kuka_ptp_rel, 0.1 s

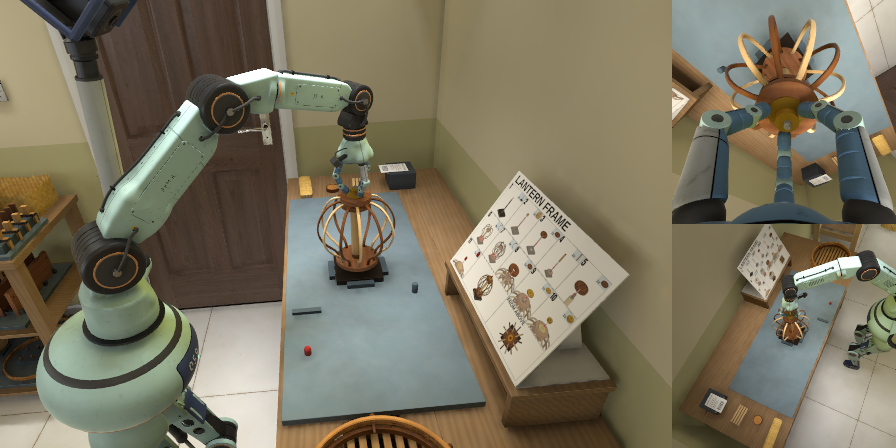R joints -32 37 63 -2 73 -78, 524 322 301, 1 3 -100, -35 94 2, 36, tips 0 -26 146, 22 14 147, -23 14 147. Torso joints 307. Base. Camera 408 -765 851, 4 85 -52, 100 -8 -5

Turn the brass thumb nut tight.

PTP_REL {A1 0.04, A2 0.17, A3 -0.50, A4 0.16, A5 0.60, A6 -11.51}
GRIP(36.0)
